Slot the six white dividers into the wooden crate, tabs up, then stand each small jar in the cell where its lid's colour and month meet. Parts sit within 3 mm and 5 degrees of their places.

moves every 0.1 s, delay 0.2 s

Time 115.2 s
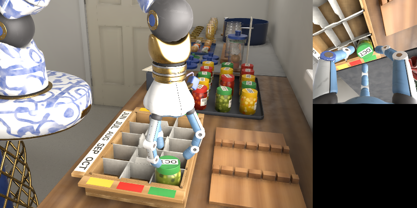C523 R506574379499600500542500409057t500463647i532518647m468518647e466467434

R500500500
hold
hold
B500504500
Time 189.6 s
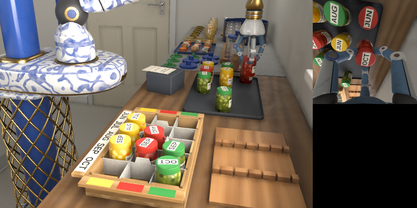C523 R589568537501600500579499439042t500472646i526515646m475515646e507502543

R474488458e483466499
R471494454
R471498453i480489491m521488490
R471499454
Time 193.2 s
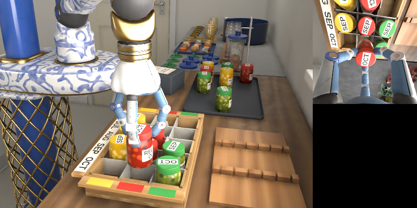C523 R491567383501600500579499439042t500472646i526516646m475515646e469497461

R498508501
R497516502
R498521501
R500523501
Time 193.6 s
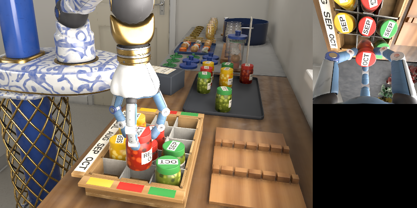C523 R491570383501600500579499439042t500473646i526516646m475516646e469497462

R500523500e505510500
R500521500
R500514500
R500508500499500500500
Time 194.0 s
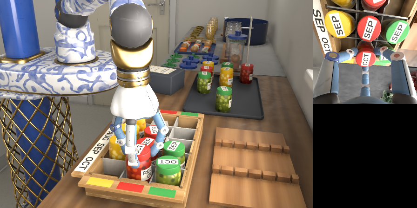C523 R490580383501600500579499439042t500473646i526516646m475516646e471500461

hold
hold
hold
hold
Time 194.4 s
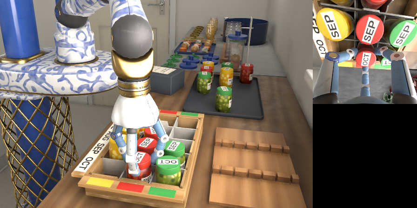C523 R491584383501600499579499439042t500473646i526516646m475516646e472502461

R500500501t500508497i489495496m511495496
Rt500501500i499500500m501500500
R500499500t500499500i501500500m499500500
Rt500498500i501500500m499500500
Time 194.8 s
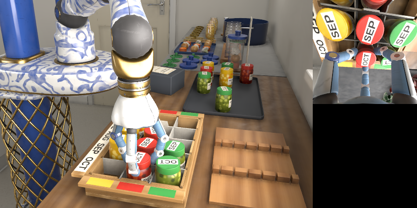C523 R491584383501600499579499439043t500472646i526517646m475516646e472502461

Rt500498500i501501500m499501500
Rt500498500i502501500m498501500
Rt500494500i505502500m495502500
Rt500494500
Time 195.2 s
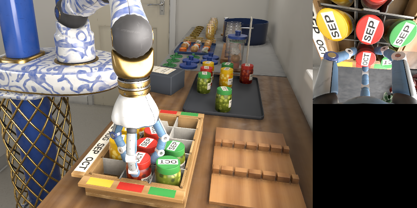C523 R491584383501600499579499439048t500470647i528518646m473517647e472502461

Ri502500500
Rm499500500
R500494500
R500484501
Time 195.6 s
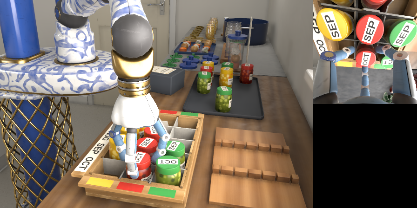C523 R491584383501600499579499439058t500464647i533519646m468519647e472502461

R502479507500499500500
R507480516500498500500
R513484528500495500500
R519490540501493500500
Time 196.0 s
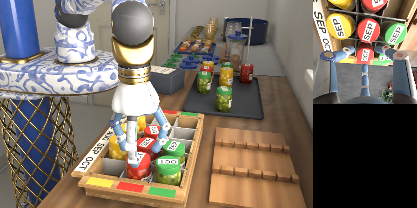C523 R491577385501600499580499440058t500463647i532519646m468519647e472498463

R522495547501492501500
R522499549500492501500e517474537
R522500549500492501500
R522500549501492500500
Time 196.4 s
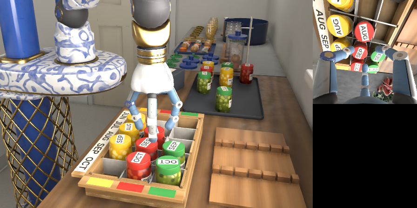C523 R500574403501600499586499449058t500463647i532519646m468519647e478484476

R522499548501492500500
R522499548501492501500
R523500549501492501500
R522500548500492500500
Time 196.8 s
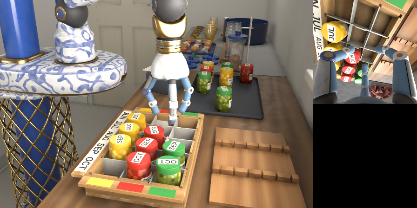C523 R510573424501600499591499460058t500463647i532519646m468519647e482474491

R521500548500492500500e504489530
R522500549501492501500
R523500548501492501500
R522500547500492500500
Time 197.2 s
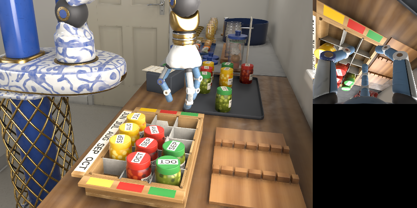C523 R520574446501600499596499471058t500463647i532519646m468519647e484468504

R522499548500492500500
R522499549501492500500
R522500548501492500500
R522500548501492500500e503500524
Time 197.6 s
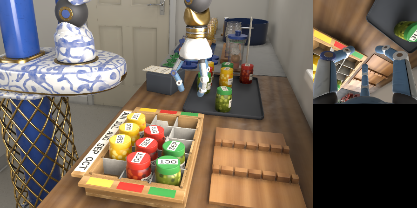C523 R530574467500600499599500483058t500463647i532519646m468519647e484465516

R522500549500492500500
R522500548500492500500
R522500547501492500500
R522500547501492500500
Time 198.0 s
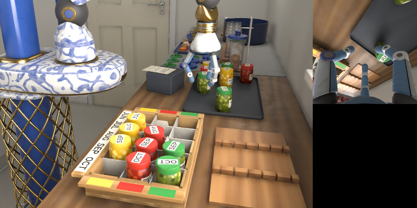C523 R540574488500600499600500495058t500463647i532519646m468519647e485464527

R522500549500492500500
R522499549500492500500
R522500548501492500500
R522500547501492500500e507512521
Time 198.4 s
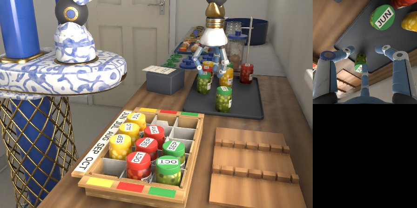C523 R550574509500600499600500508058t500463647i532519646m468519647e486466535

R522500548500491500500
R522500548500492500500
R523500548501492500500
R522500548501492500500
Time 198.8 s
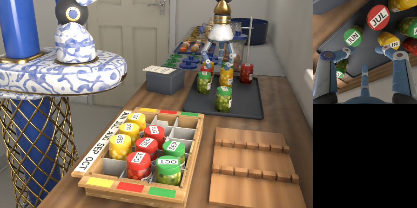C523 R560574531499600499598501521058t500463647i532519646m468519647e489471545

R522500547500492499500
R521500546500492499500
R518502539501493500500
R513504527501495500500
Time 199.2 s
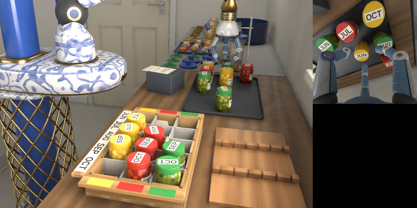C523 R570574552499600499595501532058t500463647i532519646m468519647e494479552

R507503516
R502501506
hold
hold
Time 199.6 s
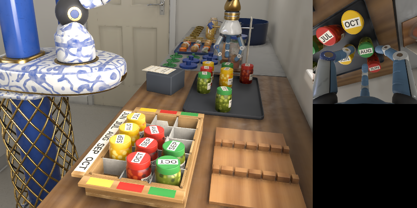C523 R575575562499600499593501538058t500463647i532519646m468519647e498488556

hold
R502509500
R503519500
R502522500
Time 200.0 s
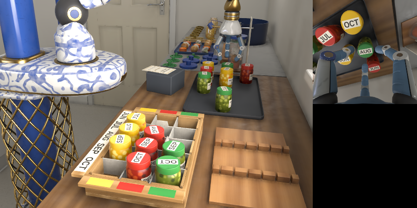C523 R575575562499600500593501538058t500463647i532519646m468519647e498488556

R500519500
R500512500
hold
hold
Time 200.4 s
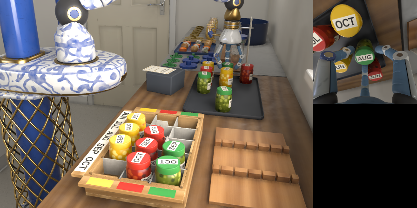C523 R576584562499600500593501538058t500463647i532519646m468519647e500492556

hold
Rt500505500i496498500m505497500
hold
Rt500505500i496498500m505497500
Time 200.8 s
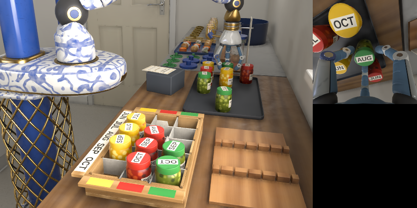C523 R576585562499600500593501538057t500464647i532518646m468519647e500493556

Rt500505500i496498500m505497500
Rt500499500i496498500m505497500
Rt500499500i499499500m501499500
Rt500507498i493496498m508495497
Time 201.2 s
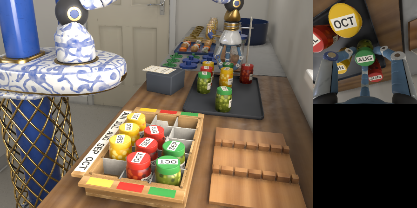C523 R576585562499600500593501538046t500469647i528516647m474515647e500493556

Rt500515496i485491494m516491493
Rt500518493i479488490m521488489
hold
R499494500t500516494m520487490
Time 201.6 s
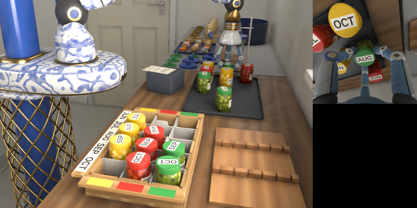C523 R576585562499600500593501538043t500470647i527515646m476515647e500493556

R499483500
R500469499e493488501
R499457498
R496455491500499500500
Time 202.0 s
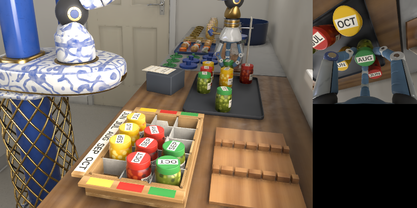C523 R576580562499600500593501538042t500471646i526515646m476515646e499491556

R492462480
R487474467
R482486456500499500500
R480493449
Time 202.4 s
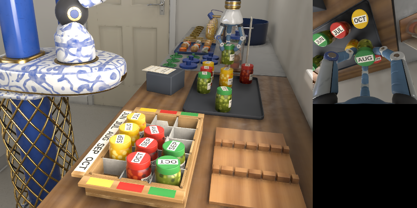C523 R573563556500600500592500539042t500471646i526515646m476514646e495482553

R479497447
R479499448499499501500
R479499448e491487483
R480499448500499500500e492488482
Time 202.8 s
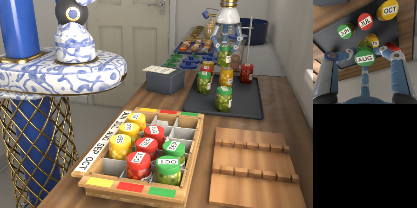C523 R564560534500600500592500539042t500471646i526515646m476514646e489470545

R480499448500499500500
R479499447
R479499448499499501500
R479499448
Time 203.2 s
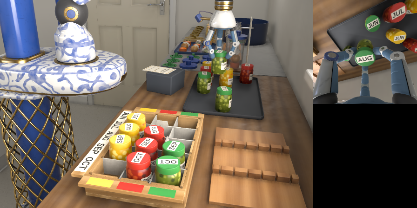C523 R555560511500600500591500541042t500471646i526515646m476514646e485465536

R480499448500499500500
R480499449500499500500i479489491
R480498448499499500500e498500480
R480499448499499500500e499502480
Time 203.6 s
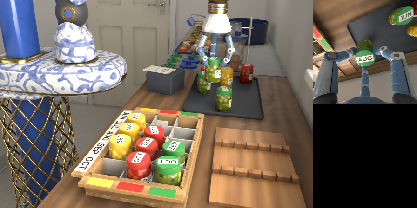C523 R546560488500600500591500543042t500471646i526515646m476514646e482462526

R480499448e499503477
R479499448500499500500e499504476
R479499448
R480499448499499500500
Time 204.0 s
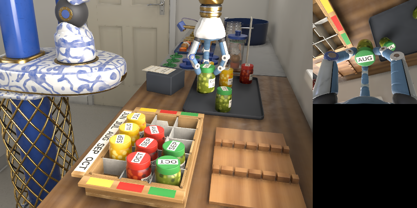C523 R537560465500600500590500544042t500471646i526515646m476514646e481463516

R480499448499499500500
R479500448499499500500
R479499448499499500500
R480499448
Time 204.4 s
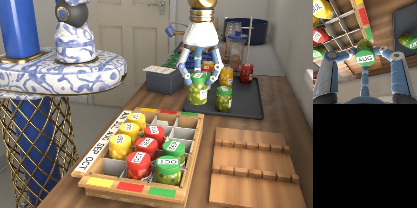C523 R527560442499600500589500545042t500471646i526515646m476514646e481466504

R480500449500499500500
R481503453
R483506459499499500500
R489511473
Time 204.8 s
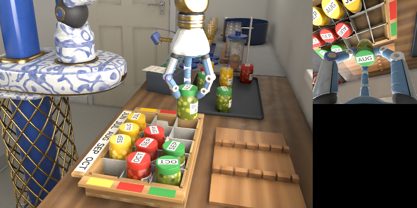C523 R518561420499600501588501547042t500471646i526515646m476514646e479473489

R495516487m520489491e503512492
R499514497e505507498
R500506500
hold
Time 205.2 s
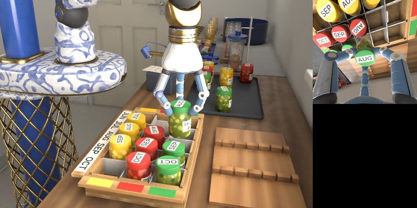C523 R514566410499600500588501548042t500471646i526515646m476515646e479481480

hold
hold
R501508500
R501517499501500501500
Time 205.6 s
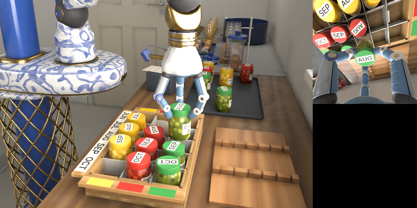C523 R514567410499600500588501547042t500471646i526515646m476515646e480481480

R500522499
R499523500500500500500
R500522501
R500520501
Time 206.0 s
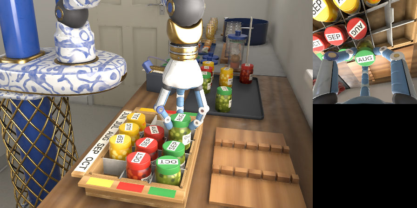C523 R514575409498600501588501547042t500471646i526515646m476515646e481485478

R500514500
R500508500
hold
hold
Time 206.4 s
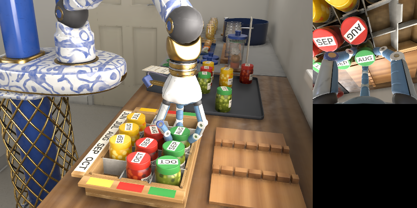C523 R514583409499600500588501547042t500471646i526515646m476515646e482488477

hold
Rt500508497i489494496m510494496
Rt500500501i499500500m501500500
Rt500499500i501500500m499500500
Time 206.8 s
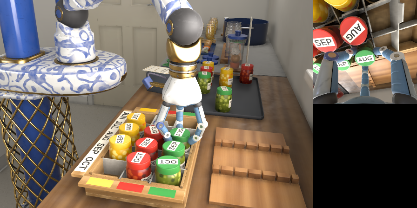C523 R514584409499600500588501547042t500471646i526515646m476515646e482488477

Rt500499500i501501500m499501500
R499500500t500498499i501501499m499501499
Rt500498500i502501500m498501500
R500500500t500495500i505502500m493503500
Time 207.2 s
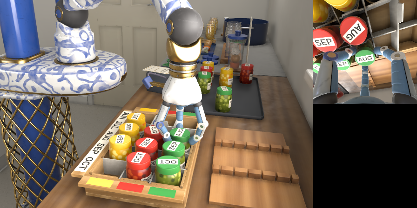C523 R514583409499600500588501547047t500468647i528517647m474516647e482488477

Rm494502500
Ri502501500
hold
R500494500
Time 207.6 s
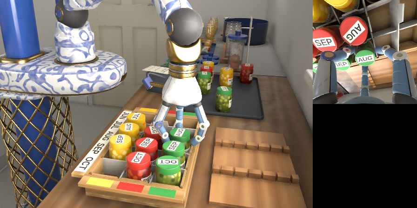C523 R514584409499600500588501547057t500464647i532519646m469518647e482488477

R500484501
R501478507
R504479517
R508485530
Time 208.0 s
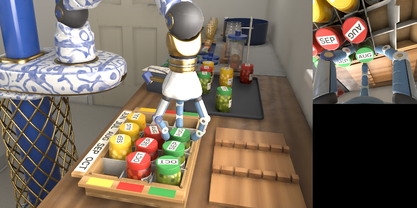C523 R514579410499600500588501547058t500463647i532519646m468519647e481487477

R511491542e505477531
R512495550500501500500
R513498552
R513499551
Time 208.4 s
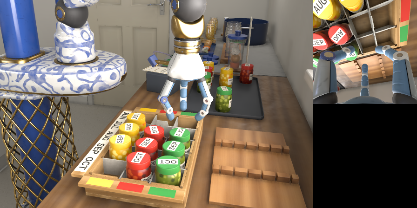C523 R518573425499600500588501547058t500463647i532519646m468519647e482477487

R513500552
R513500553
R513499552501501501500
R513499551e501491530
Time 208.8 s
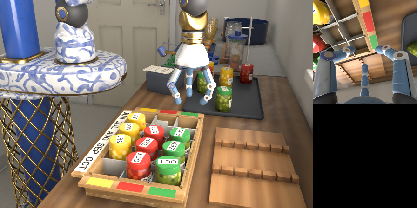C523 R524573448499600499588501547058t500463647i532519646m468519647e482468502

R514500551
R513500552
R513500552500501500500
R513500552
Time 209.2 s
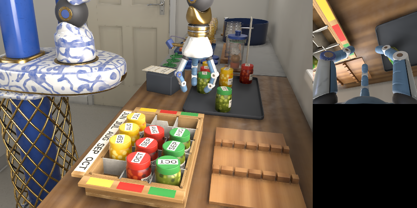C523 R530573470498600500589502546058t500463647i532519646m468519647e482464515

R513500552
R513500551501500500500
R513500551e500500525
R513500551e500501526
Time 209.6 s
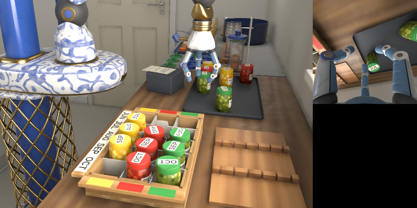C523 R536573493499600499589502545058t500463647i532519646m468519647e481461526

R513500552
R513500551501501499500
R514499551
R513499552
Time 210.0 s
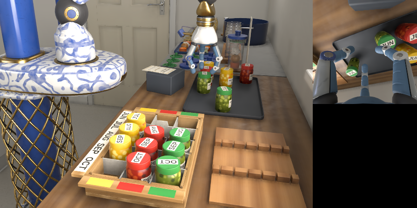C523 R542573516499600499590501545058t500463647i532519646m468519647e481462537

R513500551500500500500
R513500551500501500500
R513500552e503512525
R513500551e504513525
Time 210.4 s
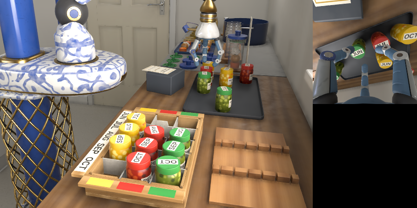C523 R549573539499600499590501544058t500463647i532519646m468519647e482464546

R513500550e505514522
R511502541e505513517
R507504530e504511512
R504503517e502507507
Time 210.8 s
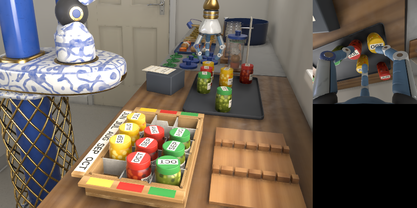C523 R554573561499600499590501543058t500463647i532519646m468519647e483470557

hold
hold
R500499500
hold
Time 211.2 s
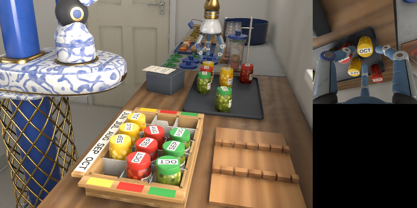C523 R556574567499600499590501543058t500463647i532519646m468519647e485473561

R500503500
R501509500
R501514500
R500517500
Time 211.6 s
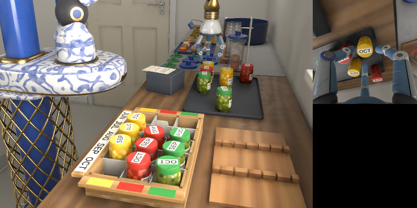C523 R556575567500600500590501543058t500463647i532519646m468519647e485473561

R500517499
R500514500
R500510500
hold
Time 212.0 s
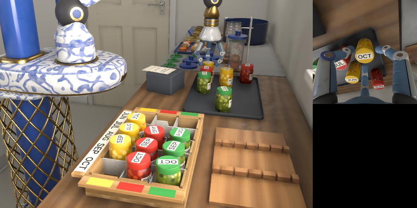C523 R556583567499600499590501543058t500463647i532519646m468519647e487476562

hold
hold
R500500500500501500500t500505500i496498500m504498500
hold
